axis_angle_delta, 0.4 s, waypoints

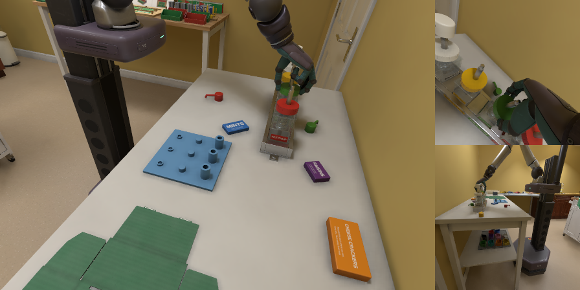R 623 -31 1001, 0 0 -100, 98 19 0, 49, tips 15 15 124, 24 78 125, 5 79 125, -10 43 56, -22 42 51. Base. Camera 582 -708 1289, -18 76 -63, 96 28 7

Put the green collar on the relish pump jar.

position: -0.3 0.1 -0.5; rotation: 0.00 0.02 -1.00 35.0; gripper: 3.4; thumb: 0.3 3.0 -0.7; index: -0.2 -1.5 -0.3; middle: 0.0 -1.5 -0.4; ring: 0.0 0.0 0.0; little: 0.0 0.0 0.0
base: 0.0 0.0 0.0
